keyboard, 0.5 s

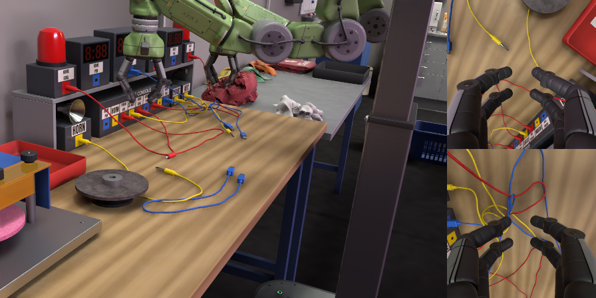R 22 331 1685, 0 100 1, 95 0 -31, 26, tips 18 -22 146, 18 21 147, -18 21 146, -18 -21 146. L -168 281 1167, 0 100 0, -99 0 -14, 27, tips 19 22 147, 18 -21 146, -18 -21 146, -18 21 146. Base. Camera 461, 3 32 95, 100 -9 0

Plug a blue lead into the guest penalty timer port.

R> d10 f42 s64 i1 q40 x1
